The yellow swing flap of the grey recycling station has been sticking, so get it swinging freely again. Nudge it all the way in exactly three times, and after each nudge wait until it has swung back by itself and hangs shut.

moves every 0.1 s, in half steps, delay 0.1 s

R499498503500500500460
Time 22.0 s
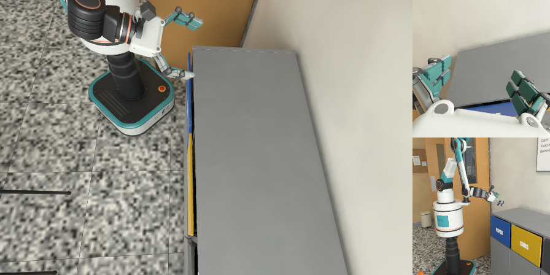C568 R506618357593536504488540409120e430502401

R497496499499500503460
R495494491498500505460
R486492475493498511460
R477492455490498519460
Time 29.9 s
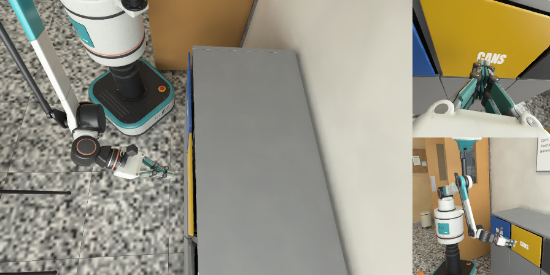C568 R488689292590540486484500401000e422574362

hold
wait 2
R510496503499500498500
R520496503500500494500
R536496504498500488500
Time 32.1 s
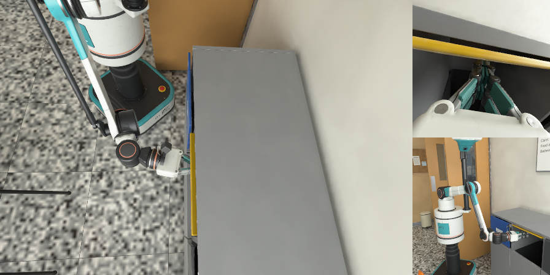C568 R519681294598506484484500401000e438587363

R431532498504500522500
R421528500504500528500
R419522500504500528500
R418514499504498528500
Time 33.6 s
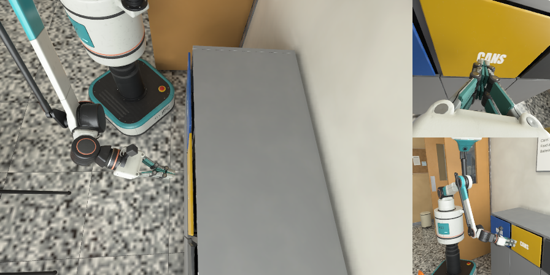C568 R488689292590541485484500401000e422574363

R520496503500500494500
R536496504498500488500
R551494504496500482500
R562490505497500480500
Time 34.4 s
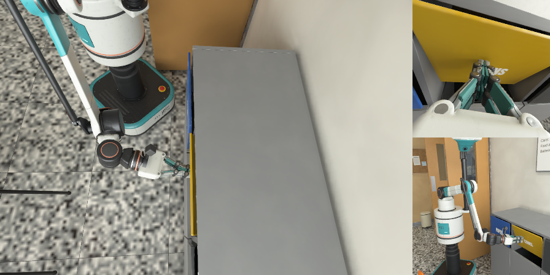C568 R512685293598514484484500401000e433585362

R557470504497502480500
R546470504496500484500
R536472506498500490500
R523478504
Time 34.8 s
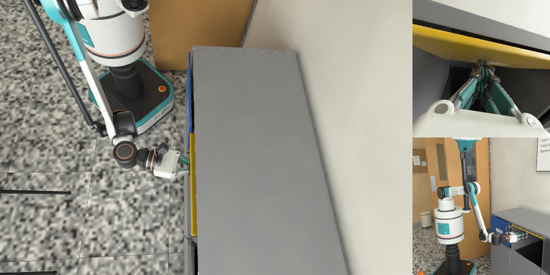C568 R520680294599504484484500401000e439587363

R512484504
R505490502
hold
hold
R488506502
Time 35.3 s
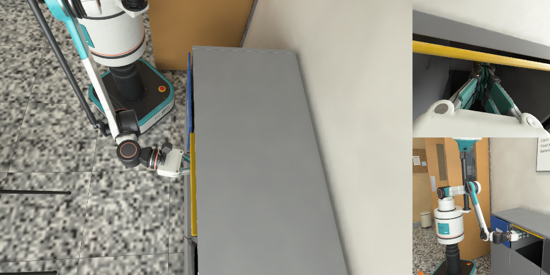C568 R522679294599504484484500401000e440586364

R468520501500500504500
R442530498501500515500
R422532497505500524500
R415524500505500530500
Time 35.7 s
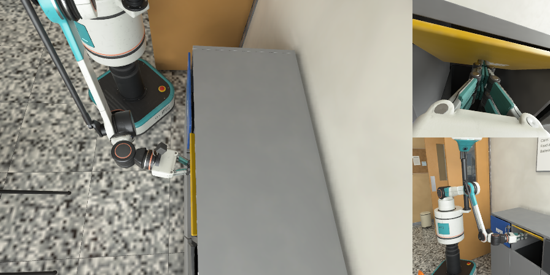C568 R510685293598514484484500401000e433586362

R415514500506500532540
R416506499506500534540
R418500497506498534540
R418496499506498534540
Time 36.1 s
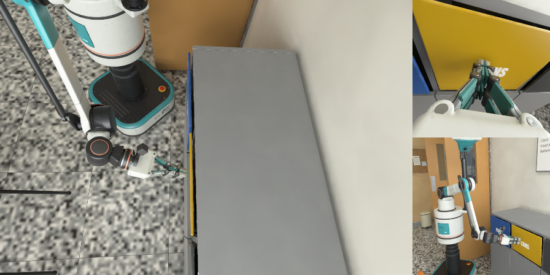C568 R492688293591538485484500401015e424574363

R418492499504500533540
R427488499503500531540
R441488501505500526540
R460490500503500518540
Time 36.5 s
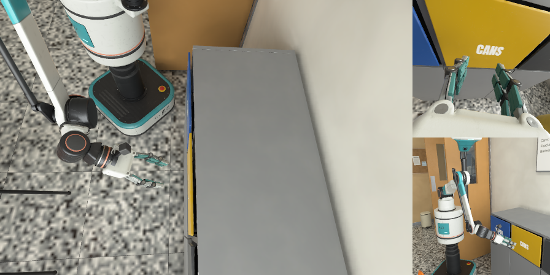C568 R476686292581557487484500401092e418562366

R475492501502500512528
R488494502
R496496501
hold
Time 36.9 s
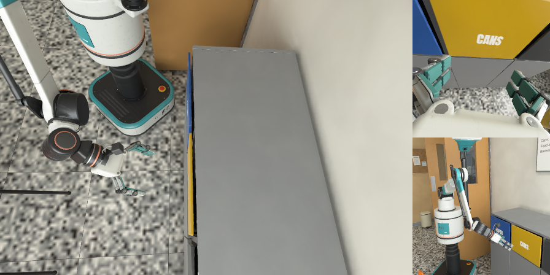C568 R472686292578561488484501401120e416560367

R501496502498500501500
hold
hold
hold
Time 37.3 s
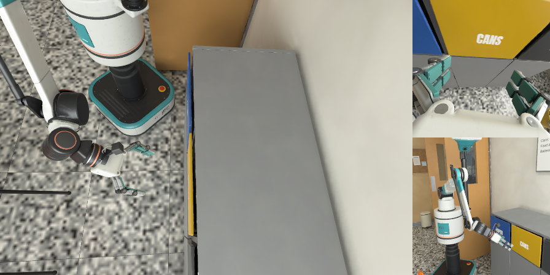C568 R472686292578562487484500401120e417559367

hold
hold
hold
hold
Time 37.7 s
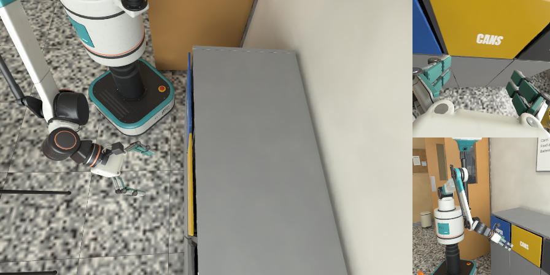C568 R472686292578562487484500401120e417559367

hold
hold
hold
hold
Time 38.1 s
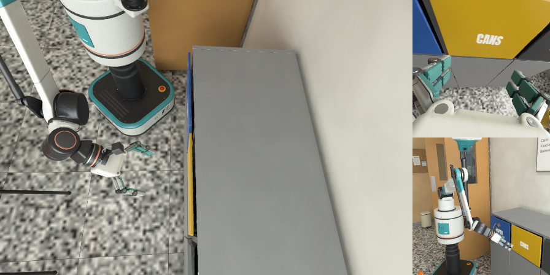C568 R472686292578562487484500401120e417559367

done
